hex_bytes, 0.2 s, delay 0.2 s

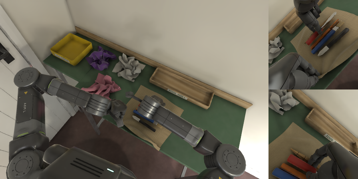R 112 735 331, -4 100 -8, 55 9 83, 14, tips 15 32 125, 23 61 126, 6 62 125, -10 43 56, -22 42 51. L -50 737 285, -9 98 -17, -68 -18 -71, 0, tips 17 -48 123, 25 -54 127, 5 -41 121, -10 -43 56, -22 -42 51. Base. Camera 775, 3 85 52, 100 -4 0

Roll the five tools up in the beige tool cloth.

800800800800800800CA08007E47FC80181A7FF80081E7FC800800800800800800800800800800800800FFF800800800800800800800800800800800800800800800800800800
